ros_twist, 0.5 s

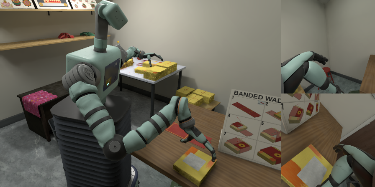R 568 -221 82, 0 0 -100, 88 -48 0, 81, tips 13 -31 89, 18 110 90, 3 111 91. L 260 479 245, 67 -41 -62, -72 -56 -41, 81, tips 13 10 103, 18 -89 104, 3 -89 105. Base. Camera 493 -823 602, -24 87 -42, 96 27 1

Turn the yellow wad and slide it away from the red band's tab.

right_twist: {linear: {x: 0.000, y: 0.001, z: -0.068}, angular: {x: 0.00, y: 0.00, z: 0.00}}
right_gripper: {position: 0.081}
right_thumb: {thumb_x: 0.000, thumb_y: 0.000, thumb_z: 0.000}
right_index: {index_x: 0.000, index_y: 0.000, index_z: 0.000}
right_middle: {middle_x: 0.000, middle_y: 0.000, middle_z: 0.000}
left_twist: {linear: {x: 0.000, y: 0.000, z: 0.000}, angular: {x: 0.00, y: 0.00, z: 0.00}}
left_gripper: {position: 0.081}
left_thumb: {thumb_x: 0.000, thumb_y: 0.000, thumb_z: 0.000}
left_index: {index_x: 0.000, index_y: 0.000, index_z: 0.000}
left_middle: {middle_x: 0.000, middle_y: 0.000, middle_z: 0.000}
cmd_vel: {linear: {x: 0.000, y: 0.000}, angular: {z: 0.000}}
